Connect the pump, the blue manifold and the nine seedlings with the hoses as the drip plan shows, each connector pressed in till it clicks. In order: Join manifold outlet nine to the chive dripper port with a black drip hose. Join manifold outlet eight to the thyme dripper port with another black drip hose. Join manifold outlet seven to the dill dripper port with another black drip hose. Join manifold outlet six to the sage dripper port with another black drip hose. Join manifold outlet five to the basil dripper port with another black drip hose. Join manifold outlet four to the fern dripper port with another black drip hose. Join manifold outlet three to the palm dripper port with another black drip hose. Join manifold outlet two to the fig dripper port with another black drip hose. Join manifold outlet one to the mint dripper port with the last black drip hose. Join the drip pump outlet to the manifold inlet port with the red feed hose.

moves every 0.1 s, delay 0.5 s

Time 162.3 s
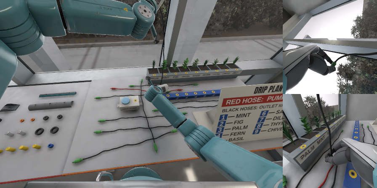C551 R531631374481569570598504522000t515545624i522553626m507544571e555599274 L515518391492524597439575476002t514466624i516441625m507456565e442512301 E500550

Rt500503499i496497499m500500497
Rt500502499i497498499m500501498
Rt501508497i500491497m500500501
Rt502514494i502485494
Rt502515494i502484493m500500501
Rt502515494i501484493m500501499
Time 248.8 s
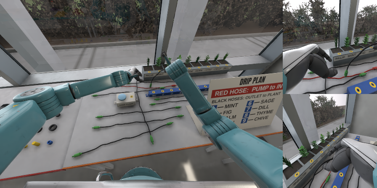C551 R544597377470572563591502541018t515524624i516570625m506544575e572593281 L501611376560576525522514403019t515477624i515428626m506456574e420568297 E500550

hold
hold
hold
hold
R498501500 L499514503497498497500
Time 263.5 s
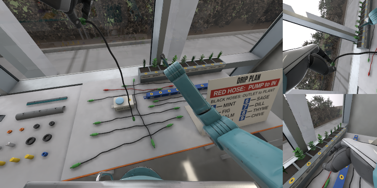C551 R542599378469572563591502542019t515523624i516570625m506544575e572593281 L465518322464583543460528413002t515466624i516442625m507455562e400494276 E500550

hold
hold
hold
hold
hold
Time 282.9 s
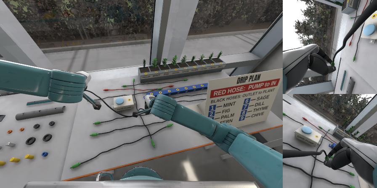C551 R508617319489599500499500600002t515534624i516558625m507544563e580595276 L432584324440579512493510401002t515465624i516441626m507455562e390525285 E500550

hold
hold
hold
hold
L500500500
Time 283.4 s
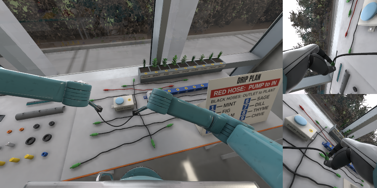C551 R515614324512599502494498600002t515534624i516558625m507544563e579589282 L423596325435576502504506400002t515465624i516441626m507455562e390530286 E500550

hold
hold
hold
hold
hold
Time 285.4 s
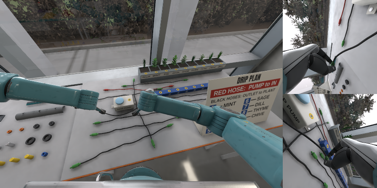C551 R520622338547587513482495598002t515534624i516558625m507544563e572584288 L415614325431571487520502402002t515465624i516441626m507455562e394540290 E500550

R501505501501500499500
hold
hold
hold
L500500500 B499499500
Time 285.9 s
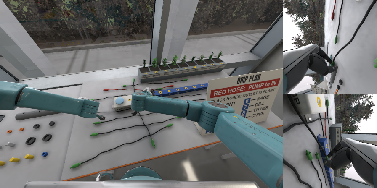C551 R522626346568571517479497598002t515534624i516558625m507544563e564582291 L411626324430570487522503402002t515465624i516441626m507455562e394547290 E500550

B492497500
B479492499
B466486497
B457483497
B456483497
B463485498
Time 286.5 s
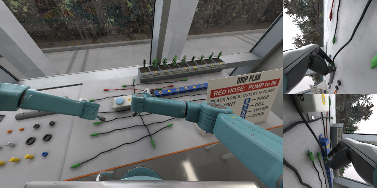C551 R523627346569571518479496598002t515534624i516558625m507544563e564582291 L410627324430571487522503402002t515465624i516441626m507455562e394548290 E500550

B476490498
hold
hold
hold
hold
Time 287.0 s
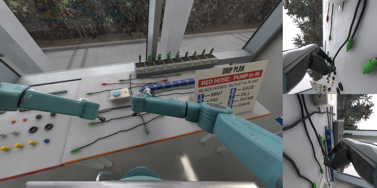C550 R523627347568571518479496598002t515534624i516558625m507544563e563583291 L410627324430571487522503402002t515465624i516441626m507455562e394548290 E500550

hold
hold
hold
hold
hold
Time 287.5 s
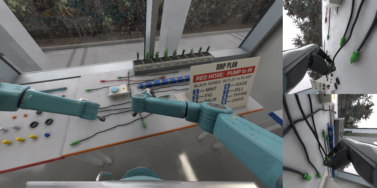C551 R523628346568571518479496598002t515534624i516558625m507544563e564582290 L411627324430571487521503402002t515465624i516441626m507455562e394548289 E500550

R500511500 L500511499
R499521500 L500521499
R499521499 L500521499
R499515499 L500516500
R500511499 L500511500
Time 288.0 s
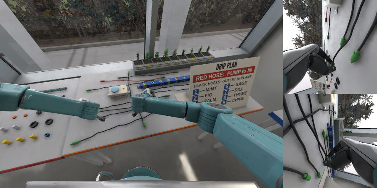C551 R523627346568571518479496598002t515534624i516558625m507544563e564582291 L410627324430571487522503402002t515465624i516441626m507455562e394548290 E500550

R500508500t500507498i501495499m500501500 L500507500t501493498i501507498
Rt500502500i500498500m500501500 L500503500t500498499i500502499
Rt501499500i500501500m500499500 Lt500501500i500499500
Rt501498500m500499500 Li500499500
Rt501498500i500502499 Lt501502500i500498500
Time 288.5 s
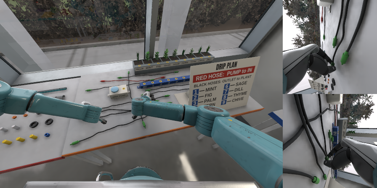C551 R522635346569571518479496598002t515534624i516558625m507544563e562585289 L410635323430571487522503402002t515465624i516441626m507455562e396553290 E500550

Rt502497500i500502500 Lt501503500i500498500
Rt502497500i500502500 Lt501505500i500496500
Rt502496500 Lt501505501i499496500
Ri500501500 Lt501505501i499496500
hold
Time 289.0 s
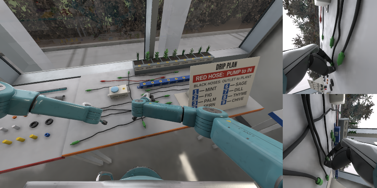C551 R522637346568571518479496598004t514533624i516560625m507544563e561586288 L410637324430571487522503402004t514466624i515440626m507455562e396554290 E500550

Rt502497501i499501500 L500500500t502503500i500500499
R501496500 L500495500i500501500
R501489500t503498501 L500489500t503503500
R500478501t501500500m500500502 L500479500t501500500m500501503e494485499
R499473500i500501500 L500473500t499498500m500501504e493483498
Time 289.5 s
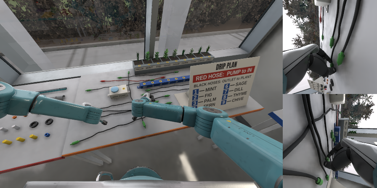C551 R522637346568571518479496598007t514530623i516562625m507544563e561586288 L410637323430571487522503402010t514470624i515435626m507455562e396554290 E500550

R499481500t499501500i500502500m500499506 L499481500m500501508e495488498
R500493500
hold
Rm500500502 L500500501m499500502
Rm500500502 Lm499500502
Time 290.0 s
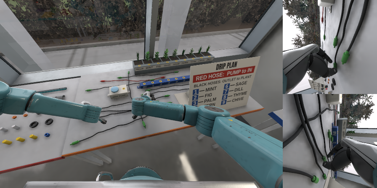C551 R523632346568571518478496598010t516528624i515563625m507544563e563585289 L410632323431571487521503402013t516473624i515435626m507455563e395551290 E500550

Lm500500502
R500501500500499500500m499500502 L500501500m500500502
R501506499500495500500m499500502 L499506500500497500500m500500502
R502511498500490500500m500500502 L498511499500494500500m500500502
R503514498500487500500m500500502 L497514499500492500500
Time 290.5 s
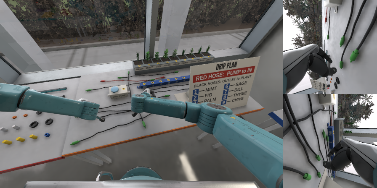C551 R523627346568571518479496598010t516529624i515565625m507543570e563583291 L410627323430571487522503402010t515471624i515435626m506457571e394548289 E500550

R502514498500488500500m500501502 L497514499500492500500
R501515498500492500500e509501498 L498515499
R500514499 L499514500
R501510501 L500510501
R500506500 L500506500
hold
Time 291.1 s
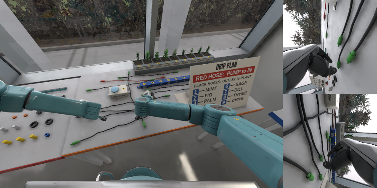C551 R523631346566571526467496594010t516529624i515565625m506542572e568584289 L409631323432571482529503404010t515471624i515435626m506457574e395551290 E500550

Lt502500500
R500502500t502502500i500499500 Lt502498501i500504500
Rt502504500i500496500 Lt502496500i501506500
Lt502495500i501506500
Rt502504500i500496500 Lt502494500i501507500
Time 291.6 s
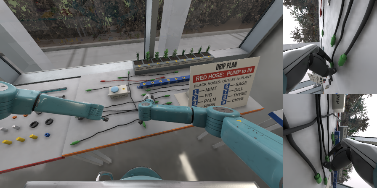C551 R523637346564570531460496592010t514529624i515565625m506543574e570585288 L409637323432571479533503405010t514471624i515435626m506457574e397555291 E500550

Rt502504500i501496500 Li501507500
Rt502504500i501495500 Lt501495500i501508499
Rt502504500 Lt502495498i502508497m500500499
Rt501500500 Lt502489496i502513495m500500497
Rt502505499i501494498 Lt503484494i503518493
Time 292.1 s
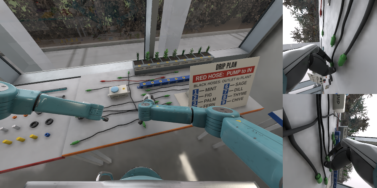C550 R523637346564570531460496592006t513531624i515562625m506543574e570585288 L409637323432571479532503405005t514468624i515439626m506457574e397556291 E500550

Rt502511497i502488496m500500497 Lm500500497
Rt503516495i503484494 Lt502484495m500500497
Rm500500497 Li503518493m500500497
Rt503516494i503484494m500500497 Lm500500497
Rt502515495i502484494m500500497
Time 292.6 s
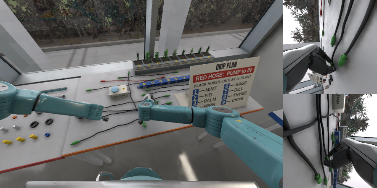C550 R523637346564570531460496592003t514534624i516560626m506543574e570585288 L409637323432571479532504405002t514466624i516442626m506457572e397555291 E500550

Rm500500497 Lm500500497
hold
R498494499499500501500t503513496i503486495m500500497 L503494500501500499500t502486496i503516494m500500497
R493481499498500502500i502487495m500500497 L509481502503501497500t502487496i503515495m500500497e495487500
R489470501497500504500t502510497i502489497m500500497 L513471505507503494500t502489497i502512496e493481499
R488469502495500505500t501506498i500493498m500500497 L515471506510506492500t502494498i501508497m500499498
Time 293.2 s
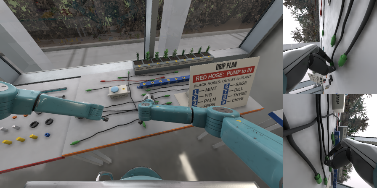C551 R523637346564570531460496592000t514536624i516559625m506544569e570585288 L409637323432571479532504406001t514465624i516442626m507456568e397556291 E500550

R490474503494499505500t501505499i501495499m500501499 L515477507513508491500t501495499i500507498m500499500
R492481504495499505500m500501500 L513484508513508491500t501494498m500500501
R494487504495500506500m500500502 L512489508513508491500m500500502
R495490504495500506500 L511492508513509491500i501506498m500500502
R495491505495499505500 L510494507513510490500e485505485
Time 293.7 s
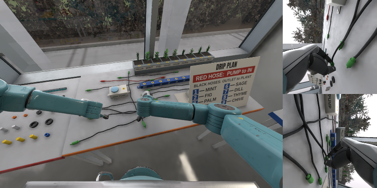C551 R520629346561574529460497592001t514535624i516559626m506544565e570583290 L413629325436576487530509405001t514466624i516442626m507456564e396551291 E500550

R496491506494499505500 L509495508513510490500e484510482
R496491506494500506500 L509495509512510490500e483511480
R497490506494500507500 L509495509512510490500t500493498i501508497e485508481
R497488506494500508500 L509495510511510489500t500494499i501507498
R498486507494500508500 L510495512510510488500t500493498i501508498
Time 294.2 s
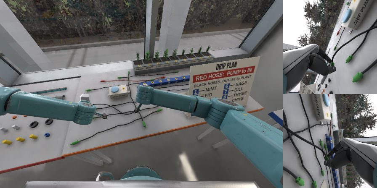C551 R516620348552582522459502591002t514534625i516559626m506544565e570579292 L420622330450585515518527405003t515467624i516442626m507455565e389547286 E500550

R498486508494500509500m500500501 L509495513510510487500t501494499i501506499
R499485509493500509500 L509495514509510487500i501506498m500500501
R499483509493500510500 L509495516508510487500t501493498i501507498
R500481510493501512500 L510495518507511486500t501494498i501506498
R501479511492501513500e506489505 L510494519505511485500t501492498i501507498
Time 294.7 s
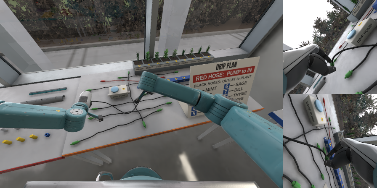C551 R514615351542590513458507590002t514534625i516559626m506544566e571576294 L427619336472587541508544411003t514467624i516442626m507455565e381551277 E500550

R502477511492501513500 L509494521504510484500t501491498i501508498m500500499
R502476512492501514500 L508494523502509484500t501490497i501509497m500500498e500499500
R502476512492501516500 L509494524501508484500i502510496e503500504
R503477512492501517500 L511493526499507484500m500500498e505501507
R503480512492502517500 L513492527497505484500t501492498i501508498e507502510
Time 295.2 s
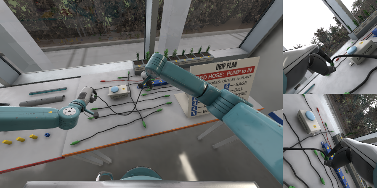C551 R512606355524597500457510590002t514534625i516559626m506544566e572573296 L433616345503583556504555417003t514467624i516442626m507455566e377552271 E500550

R501487509494501513500 L511493522497503487500t502490498i501508498e507502510
R500495504497501506500 L506497511t502492498i501508498
Lt501493498i501507498
R500499500500500500500 Lt501494498i501506498m500500501
Lm500500502
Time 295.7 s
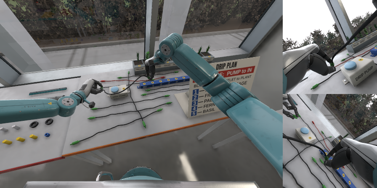C551 R513594361496599486455511589002t514534625i516559626m506544567e574567298 L440612358534577554508555417002t514467624i516443626m507455564e377552272 E500550

L500500500
Lm500500502
B501499500
B504495498
B509488495
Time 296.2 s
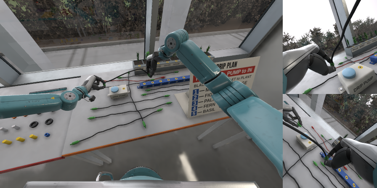C551 R512591362487597481455511589002t514534625i516559626m506544567e575566298 L442611362542575552511552415003t514467624i516442626m507455564e379552274 E500550

B514480493
B518473491
B522467489
B526462486
B529458484
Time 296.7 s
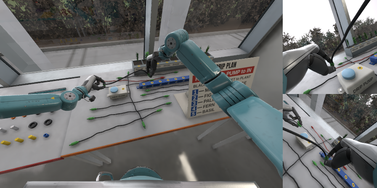C550 R513591362487597482455511589002t514534625i516559626m506544567e574566298 L442611362542575552511552416003t514467624i516442626m507455566e379552274 E500550

B532454483
B535450483
B536447482
B537445480
B538443479
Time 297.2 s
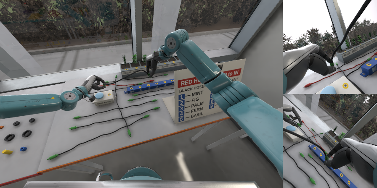C550 R513591362487597482455511589002t514534625i516559626m506544567e572566297 L442611362542575552511552415003t514467624i516442626m507455566e377552272 E500550

B538443480
B538444480
B537446481
B535449482
B533452483
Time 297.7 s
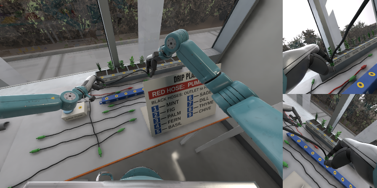C551 R512591362487597482455511589002t514534625i516559626m506544567e571566297 L442611362542575552511552415003t514467624i516442626m507455566e376552271 E500550

B531455484
B528460485
B524465487
B520471490
B515477492
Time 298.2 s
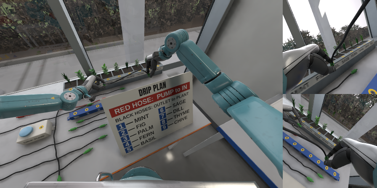C551 R512591362487597481455511589002t514534625i516559626m506544567e571566297 L442611362542575552511552415003t514467624i516442626m507455566e376552271 E500550

B511484494
B507491496
hold
hold
hold
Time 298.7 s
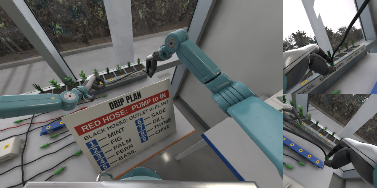C551 R512591362487597481455511589002t514534625i516559626m506544567e573566297 L442611362542575552511552415003t514467624i516442626m507455566e378552273 E500550

hold
hold
hold
R499498503498500506500 L507496510497500495500
R499498506495501511500 L514492521495500490500
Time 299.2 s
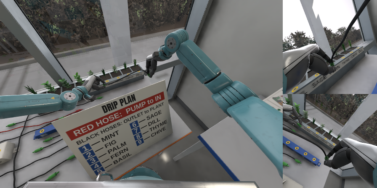C551 R512591362487597481455511589002t514534625i516559626m506544567e575566298 L442611362542575552511552415003t514467624i516442626m507455566e380552274 E500550

R499502507494501514500 L521489529492498488500
R498506507495501515500 L523489530490496488500
R497510505496501515500 L524487529490495489500t502493498
R496515504496501513500 L525487528489493490500t502492498i501507498
R495519503496501512500 L525487527488491491500t502491497i501508497m500500499
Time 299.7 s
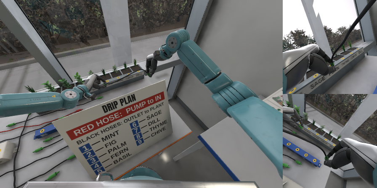C550 R512591363481596480455510589002t514534625i516559626m506544567e575566298 L444610365545574550514549414003t514467624i516442626m507455566e380552275 E500550

R494522502497501511500 L525488525488490492500t501490497i501510497m500500498
R494524501498501511500 L525491524489490493500t501489497i501511497m500500497
R493527500498501511500 L525494524489490494500t501488496i502512496
R493532500498501511500 L524500523490490494500t502488497
R493535500498501509500 L522506520492490494500
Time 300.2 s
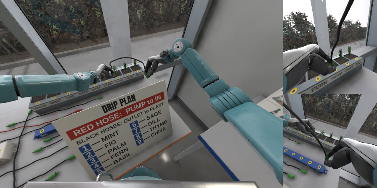C551 R509595365458586472454506589002t514534625i516559626m506544567e573571296 L457604379557572541530528409003t515466624i516442626m507455566e391548288 E500550

R493533499498500507500t500506498 L516514514495493495500t502489497
R495527498499500505500t500507498i500494498 L510517508497496497500
R497516498t501508497i501493497m500500499 L505512504t501490497i501510497
Rt501507498i501494498m500501498 Lt501493498i501506498
Rt501505499i501495499m500500499 Lt501495498i501505498m500500501
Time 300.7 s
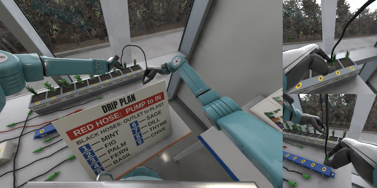C551 R505610366441575469454501589002t514534625i516559626m506544567e570579292 L471601392559572537548505412002t515466624i516443626m507455563e410540300 E500550

R500500500t500505499 Lt501494498i501506498m500500502
Rm500500501
Rm500500501 Lm499500502
hold
hold
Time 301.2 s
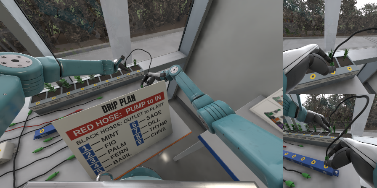C551 R503619365437571468455500589002t514535624i516559625m507545565e565582291 L475606395560571537553500415002t515466624i516442626m507455563e419544303 E500550

hold
hold
hold
hold
R496504498503500497500 L504506503498500507500
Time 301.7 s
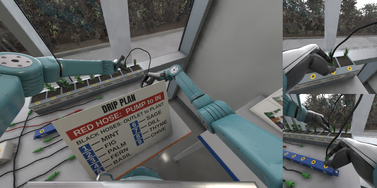C551 R503619365437571468455500589002t514535625i516559626m507544566e565582291 L475606395560571537553500415002t515466624i516442626m506455566e419544303 E500550

R492507496505500494500t501509497i501492497 L508510506496500513500t501491498i502510497
R494509497505500495500t501512496i501488496m500500499 L508510505497500511500t501487496i502514495m500500499
R497508499t501513496m500500498 L503508502499500506500t502483495i503517494m500500498
R498508499501500499500i502488496 L500508500499500503500t501485496i502515495m500500497
R499507500m500501498 L500507500t501488496i502513496
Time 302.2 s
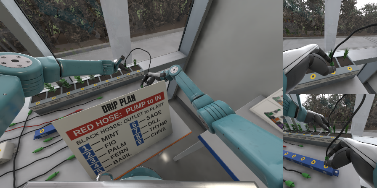C551 R503619365437571468455499589002t514535625i516559626m507544566e566582291 L475606395559572537553500415002t515466624i516442626m506455566e419544303 E500550

R501507500 L501507500
R501505500 L501506500t502488496
R500505499 L500507499t502485495i502516494
R500505500 L500508499t502483494i503518493
Rt502515495i503485495m500500499 Lt502480493i503521492
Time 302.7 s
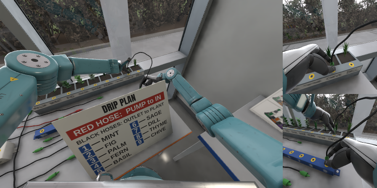C551 R501623364442577473455497589001t514535624i516558626m507544564e565585289 L477612397548581534552504415001t514465624i516442626m506455564e429544305 E500550

Rt502518494i503483494 Lt502478491i504523490
Rt502520492i503481492 Lt503475490i505525489
R500503500t502523491i503479491 Lt503474489i505526487
Rt502525489i503476489
R500502500t503526489i504475489 L500503500i504526488
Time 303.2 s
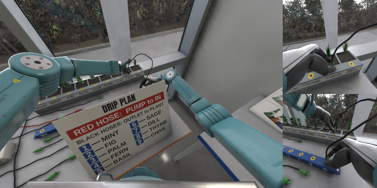C550 R501625364441576473455497589001t514535624i516558626m507545564e564585289 L477613397549580534552505415001t515465624i516443626m506455563e429546305 E500550

R500500501 L500495500
R500499501i502475488 L499489499
L497486498t503478491i503524489m500499499
R500500500 L496490497t503486496i501516494
Rt503522491i502478490 Lt504489497i501513495
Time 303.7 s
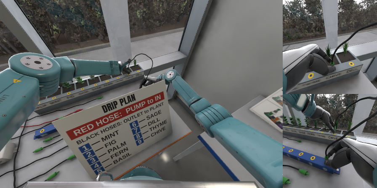C550 R501625364442576473455497589000t514536624i518558626m507545563e564585289 L477613397549580534552505415001t515465624i517443626m506455563e429546305 E500550

Rt502515495i500485495 L499499500
Rt502513495i499487495
Rt503516495i498485494
Rt503514495i502485494
Rt503513496i502487495
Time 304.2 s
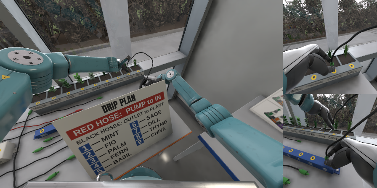C550 R501625364442577473455497589000t514536624i518558626m507545563e565585289 L476608396548581534552504415001t513465624i516442626m506455562e426542305 E500550

Rt502512496i502488496
Ri501488496 L499501500
hold
hold
hold
